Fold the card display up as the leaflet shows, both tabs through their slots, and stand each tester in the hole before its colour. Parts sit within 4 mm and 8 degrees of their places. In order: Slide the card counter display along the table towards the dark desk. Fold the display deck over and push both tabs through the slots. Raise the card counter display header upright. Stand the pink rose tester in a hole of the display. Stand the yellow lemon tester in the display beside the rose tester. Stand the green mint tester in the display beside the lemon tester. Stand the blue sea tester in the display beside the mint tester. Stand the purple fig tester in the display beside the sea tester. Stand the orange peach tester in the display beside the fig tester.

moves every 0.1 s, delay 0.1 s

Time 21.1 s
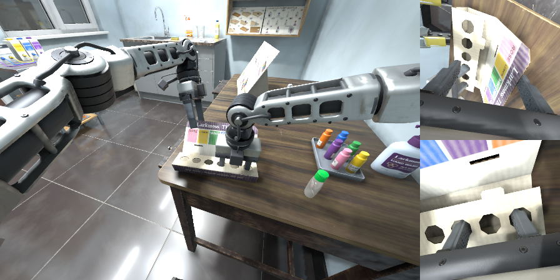C539 R520593327501600507598500481059e579516291 L492569356518588457518540590079e448521316

L500502500499500500460
L500501501499500500460
L500501501500500500461
hold
hold
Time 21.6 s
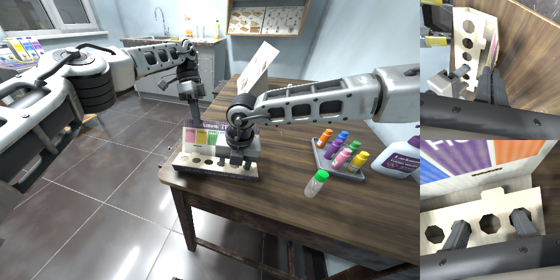C539 R520593327501600507598500481059e579516292 L492569355518588456518541590001e448521316

L500502502500501500500
hold
L500503501500501500500
R501511500 L499504500500501501500
R501509502503502499500 L499506500
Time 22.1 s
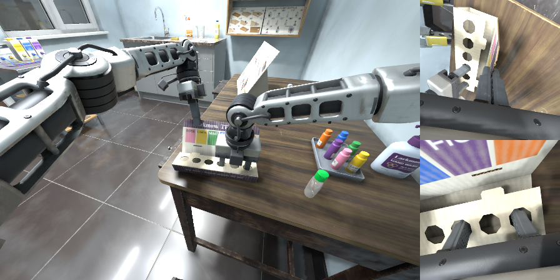C539 R519593327501600507598500481059e579516292 L492569356518588456518541589001e449521316

R502506504507502499500 L499508499
R502503507509501498500
R502501508510501498500
R502499508510502498500
R501498507509502499500
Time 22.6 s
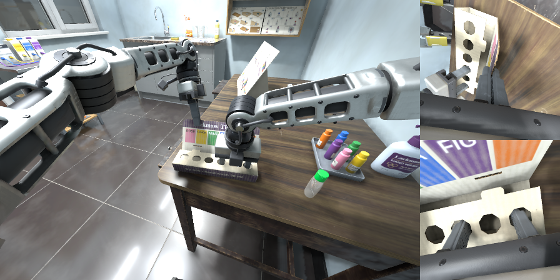C539 R520592330504597522598500481059e579512290 L491569355518588456518541589001e448521316

R501500505505502499500
R500501502
hold
hold
R501502502501501500500 L497507496503500500500
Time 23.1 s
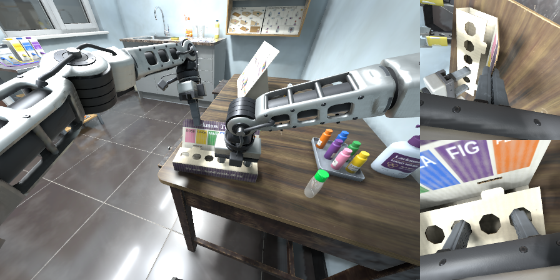C539 R520591331505596526598500481059e579511290 L491569355518588456518541589001e448521316

L495506492506499499500
L495506490507499499500
L495506491507500499500
L496506492507501499500
L496507492507501499500e479491494
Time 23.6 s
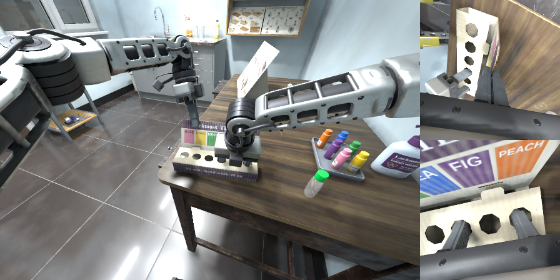C539 R520591331505596527598500481059e579511290 L491568352521592468518529594001e433516314

L496507492507500500500e480492493
L496507492507500500500e480495493
L495507492507500499500e480495493
L495508492508501499500e479496492
L496508491509501499500
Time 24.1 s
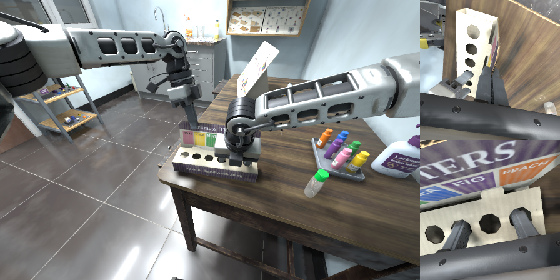C539 R520591331505596527598500481059e579511290 L490567348524595482519514597001e423511310

L496508491509500499500
L495508491509500499500
L495509492508500499500
L496509495505500500500
hold
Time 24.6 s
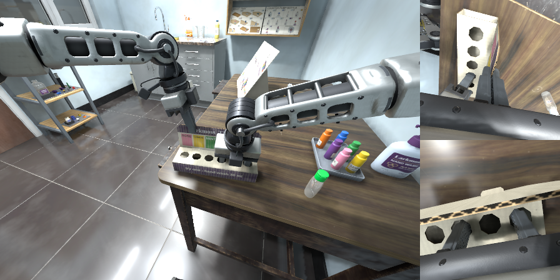C539 R520591331505596527598500481059e579511290 L489566344526596497518498598001e415509305

R501502501500502500500
hold
hold
R501502501500502500510
R502502501500502500509
R501501500
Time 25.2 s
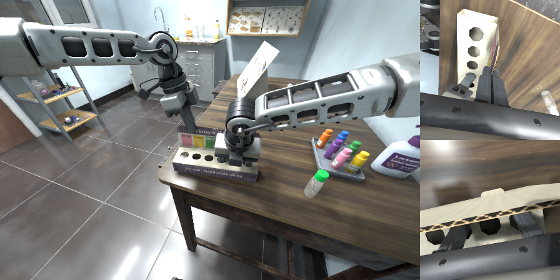C539 R520591331505596528598500480068e579511290 L489566343526596497519498598001e415508305

R501492497
R500482494
R501475492
R503473489
R511472483e515480485
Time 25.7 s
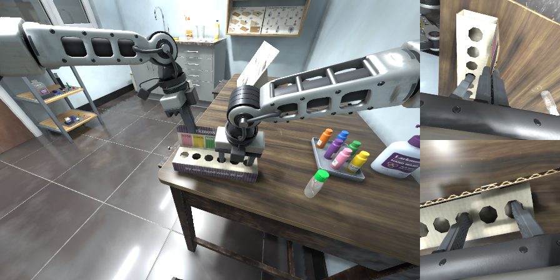C539 R521581328505596528598500480068e581505287 L489566343526596497519498598001e415508305

R520471477e524479479 L498507500
R530473480498501501500e532485475 L499498501499500501500
R539476488497502501500 L501487502498500501500
R545480498496503501500 L511473505498500500500
R549485505495504501500 L521469508498500500500
